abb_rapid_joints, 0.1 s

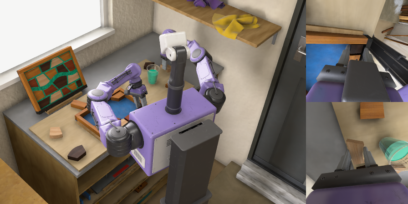R joints 103 31 43 37 -23 -91 10, 654 -424 88, 0 0 -100, -24 97 0, 39. L joints 86 -4 83 61 -37 -104 21, 451 -112 57, -33 -8 -94, -91 -24 34, 41. Torso joints 755. Base. Camera -858 768 1457, 61 -45 -65, -55 -83 5
T_ROB_R: MoveAbsJ [102.8,31.3,42.9,37.0,-22.9,-91.5,9.6], vmax, fine, tool0;
T_ROB_R: g_MoveTo 38.8;
T_ROB_L: MoveAbsJ [86.4,-4.3,82.7,61.2,-37.4,-104.0,21.1], vmax, fine, tool0;
T_ROB_L: g_MoveTo 41.3;
Set_torso [755.3];
Set_base [0.0,0.0,0.0];

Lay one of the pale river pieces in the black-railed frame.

T_ROB_R: MoveAbsJ [108.1,32.6,43.5,40.9,-23.0,-95.7,15.3], vmax, fine, tool0;
T_ROB_R: g_MoveTo 36.2;
T_ROB_L: MoveAbsJ [88.0,-4.0,83.1,61.6,-35.6,-105.2,22.1], vmax, fine, tool0;
Set_torso [756.3];
Set_base [0.1,0.0,0.0];
